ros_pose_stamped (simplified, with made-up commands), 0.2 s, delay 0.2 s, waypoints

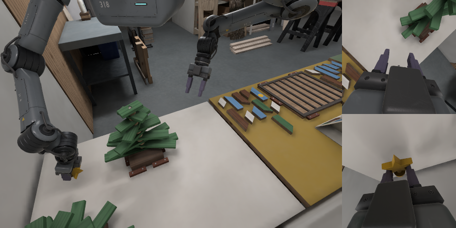R 478 -203 84, 17 -37 -91, 91 41 1, 38. L 30 230 253, 55 -12 -82, -20 -98 0, 52. Base. Camera 610 333 696, -66 -26 -70, -31 95 -6
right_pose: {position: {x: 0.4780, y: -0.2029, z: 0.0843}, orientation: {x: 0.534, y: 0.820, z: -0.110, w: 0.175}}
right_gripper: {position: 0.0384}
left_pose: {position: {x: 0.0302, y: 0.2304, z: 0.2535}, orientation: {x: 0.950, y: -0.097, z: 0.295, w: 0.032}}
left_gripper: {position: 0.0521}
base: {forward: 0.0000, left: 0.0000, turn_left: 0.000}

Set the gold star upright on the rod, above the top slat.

right_pose: {position: {x: 0.4691, y: -0.2055, z: 0.0888}, orientation: {x: 0.583, y: 0.800, z: -0.082, w: 0.120}}
right_gripper: {position: 0.0286}
left_pose: {position: {x: 0.0299, y: 0.2301, z: 0.2530}, orientation: {x: 0.950, y: -0.100, z: 0.293, w: 0.030}}
base: {forward: -0.0010, left: 0.0004, turn_left: -0.001}
